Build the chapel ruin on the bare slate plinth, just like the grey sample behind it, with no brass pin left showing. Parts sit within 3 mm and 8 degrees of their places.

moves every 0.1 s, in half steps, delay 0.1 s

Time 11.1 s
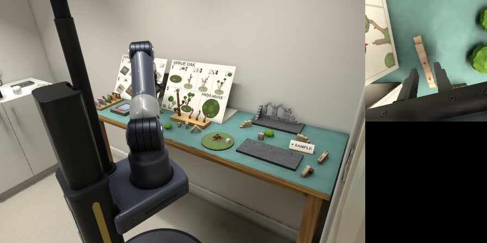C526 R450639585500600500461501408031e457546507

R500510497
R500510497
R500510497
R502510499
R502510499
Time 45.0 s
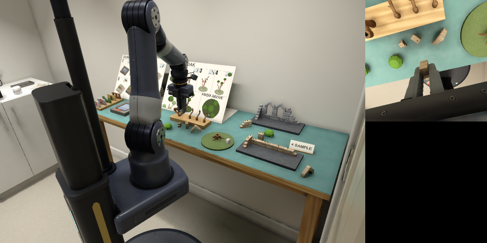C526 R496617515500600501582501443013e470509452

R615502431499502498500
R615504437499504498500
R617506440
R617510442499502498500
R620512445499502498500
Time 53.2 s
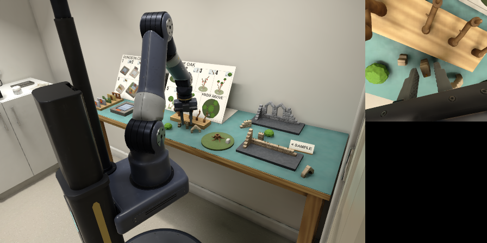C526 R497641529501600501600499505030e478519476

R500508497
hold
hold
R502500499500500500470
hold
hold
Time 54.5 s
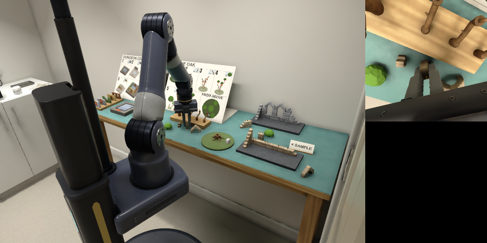C526 R498642529501600501600499505013e479520477

R519432486500494500500
R539418474500488500500
R558422460500480500500
R574434448500474500500
R586450443500472500500
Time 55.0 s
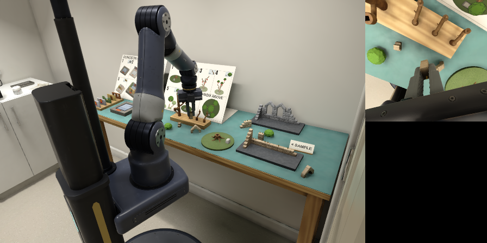C526 R505625523501600501599499514013e477513463

R590462439499472498500
R593472437499470498500
R595478435499468498500
R598486435499468498500
R599492434499468498500
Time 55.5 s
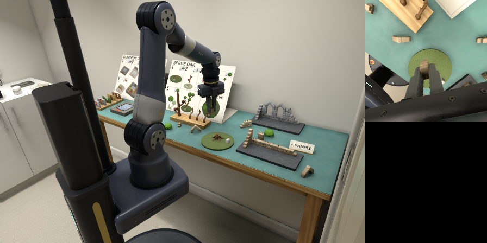C526 R529615507501600501591499541013e481511453

R596496434499468498500
R596500434499468498500
R598508435499468498500
R596514437499468498500
R583522443499472498500
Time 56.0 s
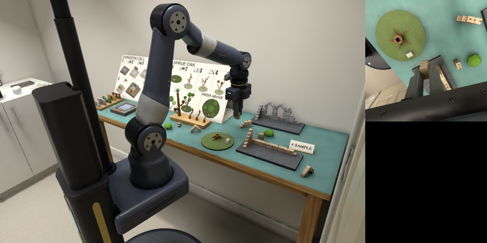C526 R555614489501600500575499566013e493514451

R571530451499478498500
R546544470499486498500
R521554487
R505552496502498499500
R500540497
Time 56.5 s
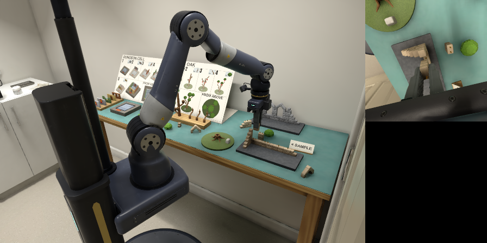C526 R571624478501600500562500578013e506520451

R499522498
hold
hold
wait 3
R497500500
hold
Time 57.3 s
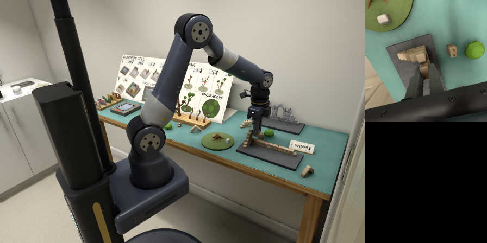C526 R571629478501600500562499578013e508521452

hold
hold
R497500500
R497504503
R497508503
R496510501
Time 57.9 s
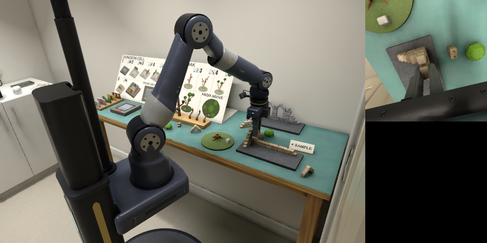C526 R571630479501600500562499578013e508521452

R497508500
R497508500
R500510500
R500510500
R499508498
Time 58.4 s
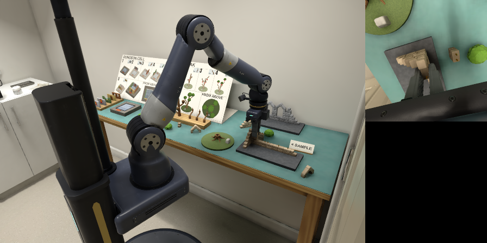C526 R570633479501600500562499578013e509522453

hold
hold
R500500500500500500517
hold
hold
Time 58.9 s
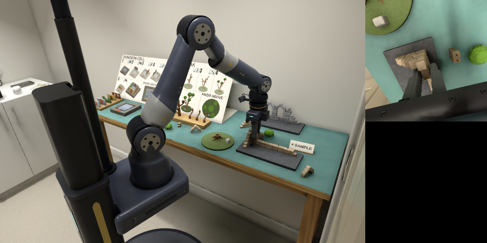C526 R570634479501600500562499578022e510522453

hold
R499498498
R499486498
R499468498
R507450508
R514438519500504500500
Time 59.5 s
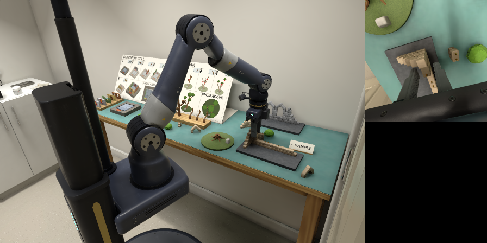C526 R570631479501600500562499578030e508521453

R526458533498506501500
R537492545498508501500
R537532545500508500500
R528558534500506500500
R516560521500504500500
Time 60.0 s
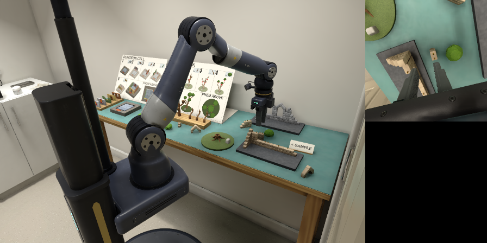C526 R578625488501600500566500575030e512525457

R508546509502502499500
R500522500
R499508498
R499500498
hold
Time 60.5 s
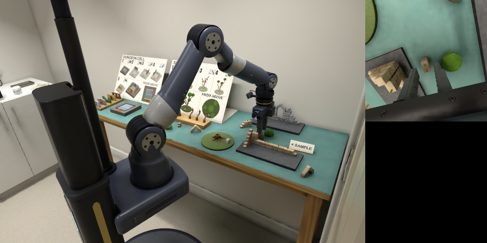C526 R580635491501600500568499574030e517530460

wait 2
R499500498
R499504498
R499508498
R499510498
R499510498
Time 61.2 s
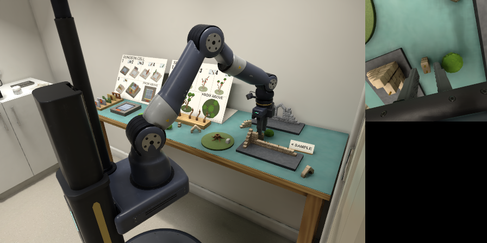C526 R580637491501600500568499574030e518530460

R499510498
R499510498
R499510498
R499512498
R499512498
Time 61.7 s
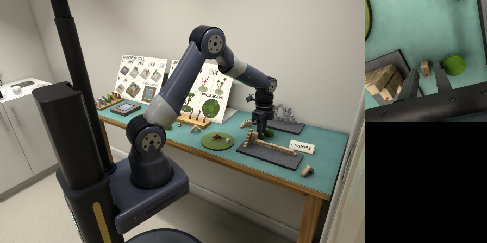C526 R580640491501600500568499574030e519532461

R499510498
hold
R499500498
R499500498500502500470
hold
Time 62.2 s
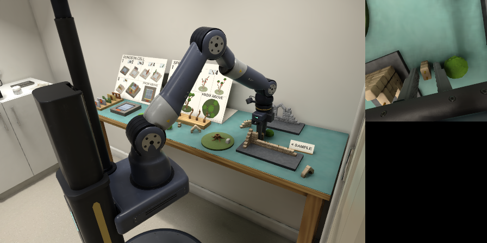C526 R580642491501600500568499574028e520533461

R500498500500500500500
hold
R499498498
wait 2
R500480497
R500458494
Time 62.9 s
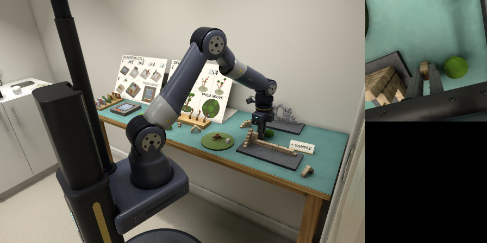C526 R580642491501600500568499573013e520533462

R498434483500498500500
R498418467500496500500
R498424443500494500500
R498446425500492500500
R498486425498492501500
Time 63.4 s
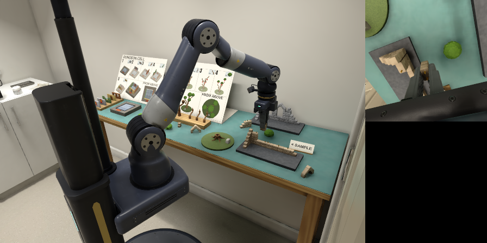C526 R580625484501600500566499575013e513525455

R500522439498492501500
R499538466
R499536487
R499520498
hold
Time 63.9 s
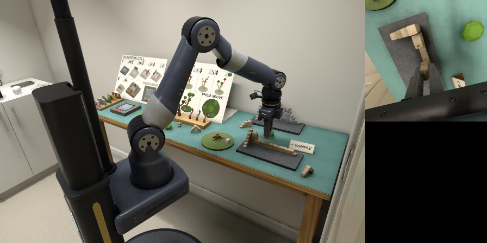C526 R580629471501600500562500578013e513524450

hold
hold
R500500500
R500504500
R499508498
R499510498
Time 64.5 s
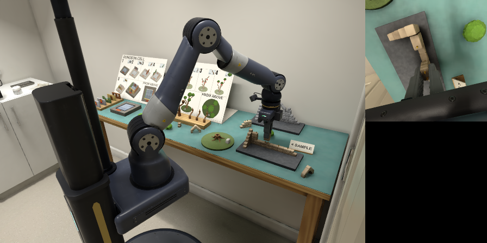C526 R580631471501600499562500578013e514524450

R499510498
R499510498
R499510498
hold
hold
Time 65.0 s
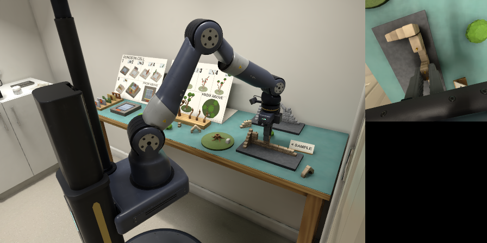C526 R580634471501600499562500578013e515525450

hold
R500500500500500500517
hold
hold
hold
R499486498
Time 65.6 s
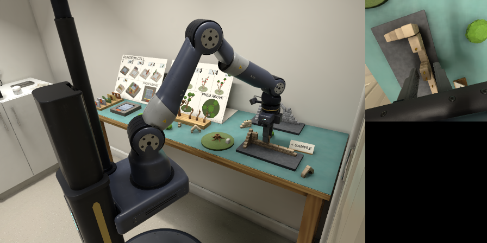C526 R580634471501600499562500578030e516526450

R499466498
R496450511502494499500
R492444536502482499500
R486454566500468500500
R482474588498456501500
